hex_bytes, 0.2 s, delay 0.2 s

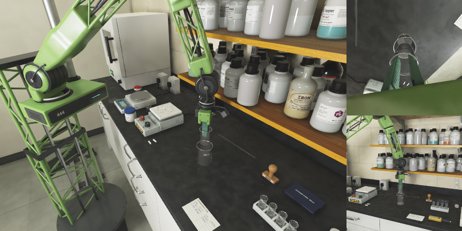R 120 519 713, 0 100 0, -32 0 -95, 21. Base. Camera 673, -2 50 86, 100 4 0

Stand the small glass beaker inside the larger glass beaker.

7FF80B89B800800800C24800800800
